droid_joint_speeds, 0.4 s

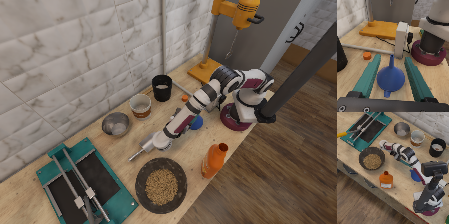R joints -33 57 77 -83 147 -74, 282 77 172, -53 -77 -35, -82 58 -4, 50. Camera 398 493 749, -1 -58 -81, -100 0 2

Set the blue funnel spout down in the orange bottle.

[-0.07, 0.32, 0.01, 0.19, -0.35, 0.26, 0.37]
